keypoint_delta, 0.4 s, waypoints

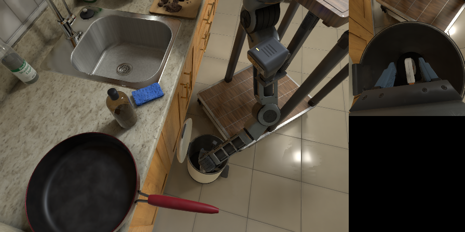R 141 1196 364, 14 86 49, 96 0 -27, 62. Camera 1534, -5 89 46, 100 5 0

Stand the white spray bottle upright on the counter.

R501551502500502498500502498
